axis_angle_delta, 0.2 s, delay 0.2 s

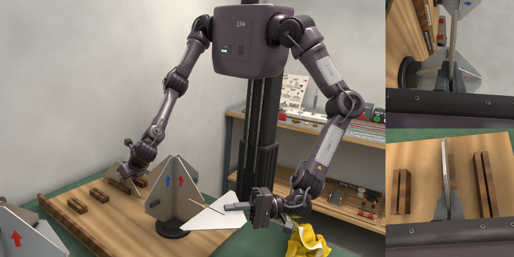R 548 -164 65, 9 -64 -76, -99 -14 0, 3. L 479 318 150, 83 -56 0, 1 0 100, 3. Base. Camera 1026 764 634, -63 -70 -33, -75 66 2

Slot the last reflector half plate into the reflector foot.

right position: 0.0 0.0 1.8; rotation: -0.56 0.80 -0.22 0.1; gripper: 0.0
left position: 0.0 0.0 0.0; rotation: -0.15 -0.99 0.03 0.1; gripper: 0.0
base: 0.0 0.0 0.0
